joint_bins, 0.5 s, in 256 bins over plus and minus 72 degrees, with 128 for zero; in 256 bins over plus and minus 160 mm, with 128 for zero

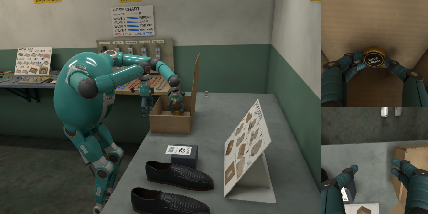R joints 86 76 -52 109 95 -98 -37, 465 -272 185, -1 0 -100, 0 100 0, 72, tips 0 -45 146, 12 44 147, -12 44 147. L joints 95 35 -79 73 76 -92 60, 555 123 22, 0 26 -97, -100 -2 0, 39, tips 0 28 145, 12 -31 145, -12 -26 146. Torso joints 437. Base. Camera 867 -1546 735, -23 90 -37, 97 23 -6

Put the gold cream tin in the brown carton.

128 128 128 129 128 128 128 146 128 128 128 128 128 128 128 128 128 130 130 130 132 130 124 129 91 128 140 131 128 120 128 128 120 129 128 128 128 128
